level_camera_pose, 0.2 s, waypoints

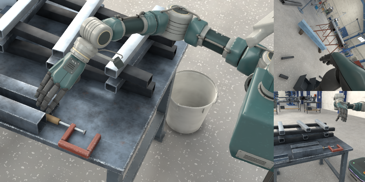R -147 958 853, -38 93 -2, -39 -18 -91, 96, tips 15 -12 123, 21 106 124, 4 106 125, -13 107 122, -28 104 102. Camera 1923, 6 73 68, 100 -9 0
R463740463462593498461482409096t500500500i500500500m500500500r500500500l500500500

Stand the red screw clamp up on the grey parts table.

R469742464477597499460489409096
